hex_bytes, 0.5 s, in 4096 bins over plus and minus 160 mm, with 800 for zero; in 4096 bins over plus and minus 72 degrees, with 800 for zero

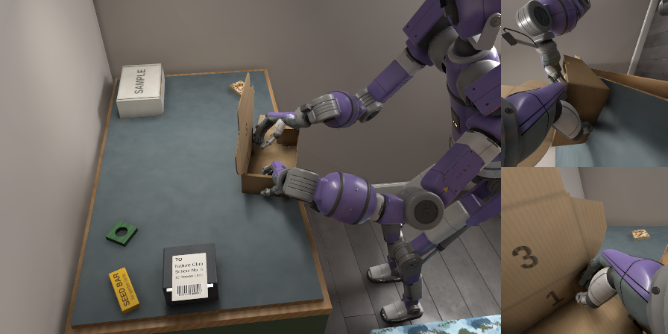R 32 867 1023, -59 67 -45, -61 -1 79, 16, tips 15 31 125, 21 61 125, 4 63 125, -13 63 121. L 42 895 851, -59 79 18, -21 6 -98, 3, tips 17 -35 123, 21 -53 125, 7 -53 126, -12 -54 122. Base. Camera 1796, 0 69 72, 100 0 0

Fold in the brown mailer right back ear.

70A93E6A59567FC6D2D2C800800800803816806800800800800800800800800800800800800FFF800800800800800800800800800800800800800800800
